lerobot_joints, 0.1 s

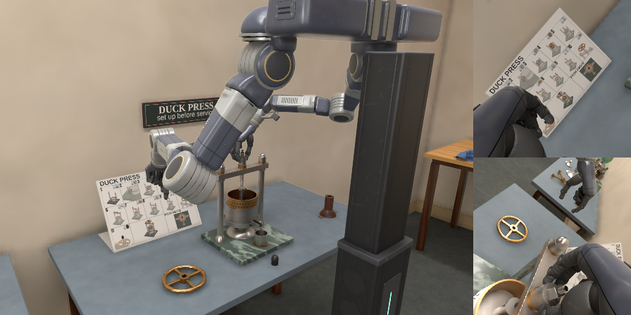R joints 35 57 -78 70 88 -70 -64, 510 -84 345, 0 0 -100, 1 100 0, 21, tips 14 29 124, 23 65 125, 5 65 125, -10 40 61, -21 39 55. L joints 76 38 -90 90 41 -53 -5, 499 262 288, 0 0 -100, -95 30 0, 31, tips 15 -15 124, 15 -78 125, 7 -44 74, -10 -40 66, -21 -40 59. Torso joints 836. Base. Camera -518 770 740, 75 -60 -28, -62 -78 2
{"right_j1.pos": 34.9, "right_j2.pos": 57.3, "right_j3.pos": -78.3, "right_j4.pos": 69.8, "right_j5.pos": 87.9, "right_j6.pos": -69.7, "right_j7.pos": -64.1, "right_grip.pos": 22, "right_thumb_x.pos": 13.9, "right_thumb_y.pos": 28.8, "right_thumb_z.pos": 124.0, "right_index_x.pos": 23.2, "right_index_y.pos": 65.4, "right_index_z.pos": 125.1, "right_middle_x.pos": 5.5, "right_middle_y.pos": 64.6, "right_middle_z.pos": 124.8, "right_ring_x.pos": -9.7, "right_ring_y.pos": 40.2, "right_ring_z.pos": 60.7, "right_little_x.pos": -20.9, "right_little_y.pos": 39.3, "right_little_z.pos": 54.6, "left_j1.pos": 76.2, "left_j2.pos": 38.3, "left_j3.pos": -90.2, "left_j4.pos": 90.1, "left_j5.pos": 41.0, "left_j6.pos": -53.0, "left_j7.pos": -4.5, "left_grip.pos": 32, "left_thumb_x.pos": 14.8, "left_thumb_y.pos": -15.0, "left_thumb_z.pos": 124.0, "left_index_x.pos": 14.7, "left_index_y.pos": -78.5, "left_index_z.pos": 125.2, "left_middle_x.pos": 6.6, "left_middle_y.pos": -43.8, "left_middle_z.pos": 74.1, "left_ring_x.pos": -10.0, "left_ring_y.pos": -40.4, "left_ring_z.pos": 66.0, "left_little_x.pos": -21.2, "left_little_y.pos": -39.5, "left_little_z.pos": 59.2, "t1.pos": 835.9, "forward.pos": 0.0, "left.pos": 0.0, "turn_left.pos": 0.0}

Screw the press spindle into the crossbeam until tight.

{"right_j1.pos": 39.3, "right_j2.pos": 55.9, "right_j3.pos": -81.1, "right_j4.pos": 76.7, "right_j5.pos": 82.0, "right_j6.pos": -63.2, "right_j7.pos": -49.7, "right_grip.pos": 7, "right_thumb_x.pos": 19.6, "right_thumb_y.pos": 65.4, "right_thumb_z.pos": 107.5, "right_index_x.pos": 20.7, "right_index_y.pos": 45.9, "right_index_z.pos": 117.9, "right_middle_x.pos": 5.3, "right_middle_y.pos": 47.3, "right_middle_z.pos": 117.0, "right_ring_x.pos": -9.7, "right_ring_y.pos": 40.7, "right_ring_z.pos": 58.0, "right_little_x.pos": -20.7, "right_little_y.pos": 39.3, "right_little_z.pos": 53.7, "left_j1.pos": 76.2, "left_j2.pos": 38.4, "left_j3.pos": -90.2, "left_j4.pos": 90.2, "left_j5.pos": 41.1, "left_j6.pos": -53.0, "left_j7.pos": -4.5, "left_grip.pos": 33, "left_thumb_x.pos": 15.1, "left_thumb_y.pos": -14.6, "left_thumb_z.pos": 124.7, "left_index_x.pos": 14.7, "left_index_y.pos": -78.5, "left_index_z.pos": 125.2, "left_middle_x.pos": 6.6, "left_middle_y.pos": -43.1, "left_middle_z.pos": 73.5, "left_ring_x.pos": -10.0, "left_ring_y.pos": -40.2, "left_ring_z.pos": 65.4, "left_little_x.pos": -20.9, "left_little_y.pos": -39.6, "left_little_z.pos": 59.2, "t1.pos": 835.4, "forward.pos": 0.0, "left.pos": 0.2, "turn_left.pos": 0.0}
